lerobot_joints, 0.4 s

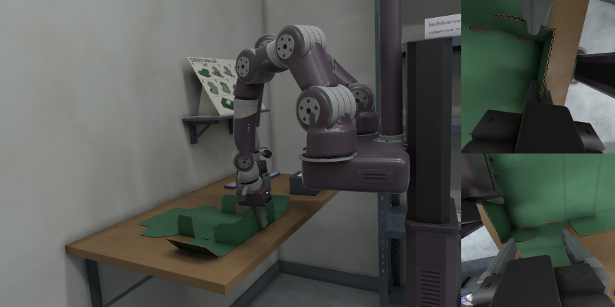R joints -16 43 11 114 1 12 -69, 389 -96 80, -2 0 -100, 99 -11 -2, 94. L joints -25 24 63 82 57 17 -126, 322 6 25, -9 -23 -97, -99 11 7, 8. Torso joints 761. Base. Camera -152 1031 433, 48 -87 -16, -88 -47 -8
{"right_j1.pos": -15.7, "right_j2.pos": 43.4, "right_j3.pos": 11.2, "right_j4.pos": 114.3, "right_j5.pos": 1.3, "right_j6.pos": 12.1, "right_j7.pos": -69.1, "right_grip.pos": 100, "left_j1.pos": -24.9, "left_j2.pos": 24.2, "left_j3.pos": 63.2, "left_j4.pos": 81.7, "left_j5.pos": 56.5, "left_j6.pos": 17.5, "left_j7.pos": -125.9, "left_grip.pos": 8, "t1.pos": 760.8, "forward.pos": 0.0, "left.pos": 0.0, "turn_left.pos": 0.0}

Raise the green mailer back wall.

{"right_j1.pos": -14.8, "right_j2.pos": 42.6, "right_j3.pos": 9.6, "right_j4.pos": 112.7, "right_j5.pos": 0.6, "right_j6.pos": 15.9, "right_j7.pos": -69.2, "right_grip.pos": 100, "left_j1.pos": -24.7, "left_j2.pos": 25.9, "left_j3.pos": 62.8, "left_j4.pos": 80.9, "left_j5.pos": 56.2, "left_j6.pos": 17.8, "left_j7.pos": -125.4, "left_grip.pos": 0, "t1.pos": 760.5, "forward.pos": -0.1, "left.pos": -0.1, "turn_left.pos": 0.0}
